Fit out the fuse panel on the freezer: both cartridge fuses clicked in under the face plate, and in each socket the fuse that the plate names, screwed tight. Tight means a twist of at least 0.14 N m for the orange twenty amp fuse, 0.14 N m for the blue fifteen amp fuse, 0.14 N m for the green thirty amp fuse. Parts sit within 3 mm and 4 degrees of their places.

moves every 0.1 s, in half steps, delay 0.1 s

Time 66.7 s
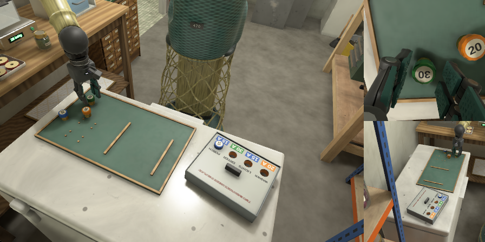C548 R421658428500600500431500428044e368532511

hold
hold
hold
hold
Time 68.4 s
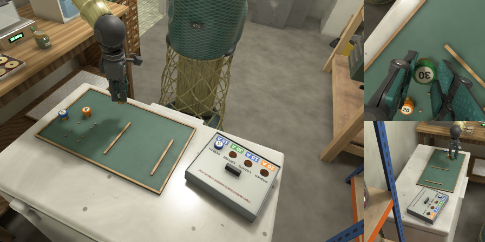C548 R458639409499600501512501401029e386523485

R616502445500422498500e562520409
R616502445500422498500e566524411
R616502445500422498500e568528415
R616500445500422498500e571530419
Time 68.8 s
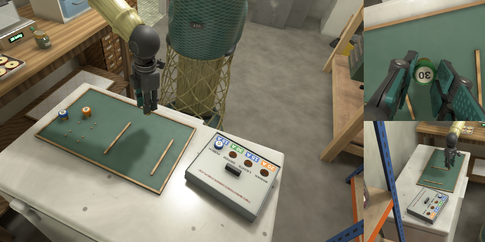C548 R483639397499600501565501424029e401527464

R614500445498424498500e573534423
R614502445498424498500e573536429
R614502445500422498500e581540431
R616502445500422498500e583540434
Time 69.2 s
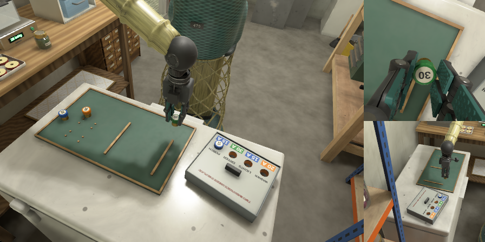C548 R508639385500600501596501473029e418534447

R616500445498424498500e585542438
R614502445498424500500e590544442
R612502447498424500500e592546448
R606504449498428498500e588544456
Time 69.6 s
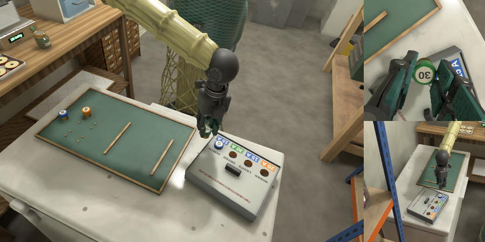C548 R533639373499600501595500531029e437543433

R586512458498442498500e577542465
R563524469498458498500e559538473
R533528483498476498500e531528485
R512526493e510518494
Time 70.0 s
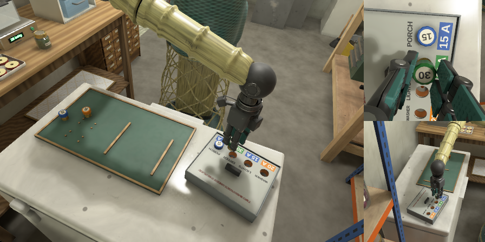C548 R552642364499600501572500569029e454552425

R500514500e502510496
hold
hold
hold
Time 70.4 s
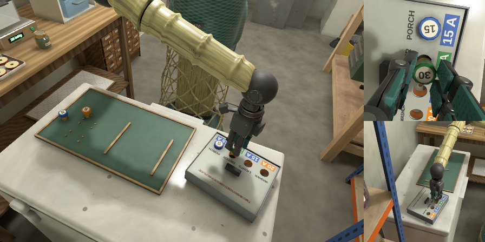C548 R553645363500600500570500572029e456555424

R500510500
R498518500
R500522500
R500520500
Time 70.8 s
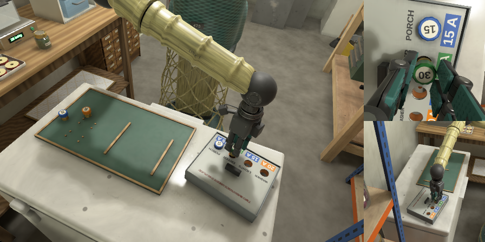C548 R553647363500600500570500572029e456556424

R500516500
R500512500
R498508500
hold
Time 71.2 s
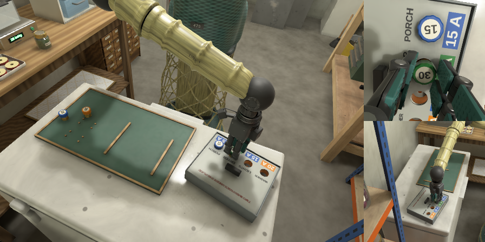C548 R553651363500600500570500571029e456557424

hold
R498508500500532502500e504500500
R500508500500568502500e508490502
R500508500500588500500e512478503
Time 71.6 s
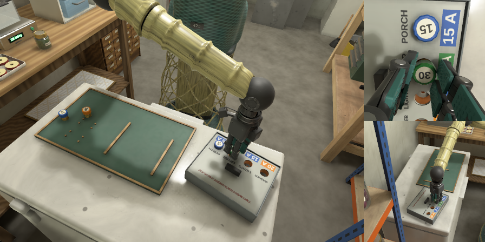C548 R553651363500600500581500559029e456557424

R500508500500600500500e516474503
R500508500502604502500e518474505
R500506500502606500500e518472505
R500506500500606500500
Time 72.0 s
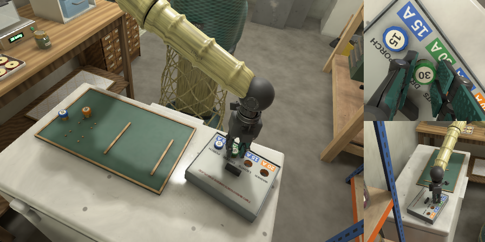C548 R553651363500600500599500488029e459551425

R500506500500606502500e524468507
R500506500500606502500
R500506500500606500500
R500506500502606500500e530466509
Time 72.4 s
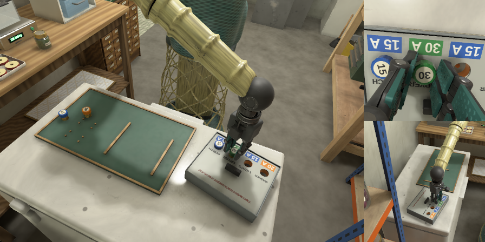C548 R553651363501600500560500420029e464544426

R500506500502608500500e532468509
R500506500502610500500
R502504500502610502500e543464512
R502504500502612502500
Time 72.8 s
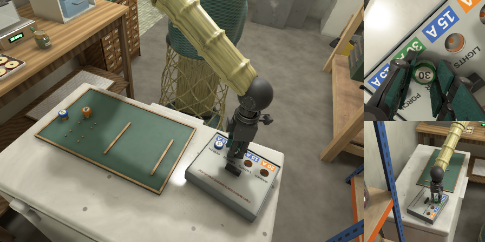C548 R553651363501600500483500402029e471535429

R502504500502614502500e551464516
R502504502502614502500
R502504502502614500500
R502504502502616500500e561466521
